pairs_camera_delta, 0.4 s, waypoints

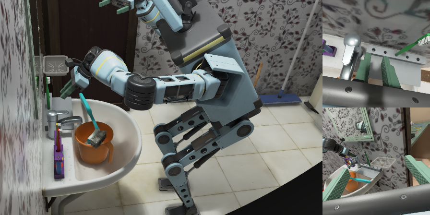R -256 -496 1800, -60 47 -65, -80 -42 43, 110. L -390 -55 1446, -71 65 27, -25 -59 77, 22. Base. Camera 1027, 12 -80 -59

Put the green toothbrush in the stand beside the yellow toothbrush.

R: position x=+0 y=+0 z=+0 | L: position x=-48 y=-23 z=+79 rotation rx=+0.3 ry=-0.5 rz=-0.1 | base forward=+0 left=+0 turn_left=+0.0
